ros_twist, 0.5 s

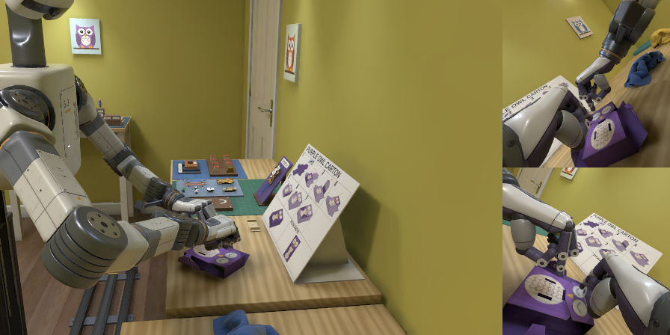R 512 -68 64, 38 36 -85, 69 50 52, 0, tips 21 44 80, 18 46 124, 6 44 74, -10 40 66, -23 39 59. L 467 -22 71, 48 -45 -75, -54 52 -66, 0, tips 21 -44 80, 18 -48 124, 7 -44 74, -10 -41 66, -22 -38 60. Base. Camera 388 -1114 593, 17 94 -28, 99 -16 3

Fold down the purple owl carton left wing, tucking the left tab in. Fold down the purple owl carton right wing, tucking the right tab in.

right_twist: {linear: {x: -0.101, y: -0.032, z: 0.017}, angular: {x: -0.01, y: -0.09, z: -0.21}}
right_gripper: {position: 0.000}
right_thumb: {thumb_x: 0.000, thumb_y: 0.000, thumb_z: 0.000}
right_index: {index_x: 0.000, index_y: 0.000, index_z: 0.000}
right_middle: {middle_x: 0.000, middle_y: 0.000, middle_z: 0.000}
right_ring: {ring_x: 0.000, ring_y: 0.000, ring_z: 0.000}
right_little: {little_x: 0.000, little_y: 0.000, little_z: 0.000}
left_twist: {linear: {x: 0.052, y: 0.052, z: 0.003}, angular: {x: 0.15, y: 0.07, z: -0.64}}
left_gripper: {position: 0.000}
left_thumb: {thumb_x: 0.000, thumb_y: 0.000, thumb_z: 0.000}
left_index: {index_x: 0.000, index_y: 0.000, index_z: 0.000}
left_middle: {middle_x: 0.000, middle_y: 0.000, middle_z: 0.000}
left_ring: {ring_x: 0.000, ring_y: 0.000, ring_z: 0.000}
left_little: {little_x: 0.000, little_y: 0.000, little_z: 0.000}
cmd_vel: {linear: {x: 0.000, y: 0.000}, angular: {z: 0.000}}
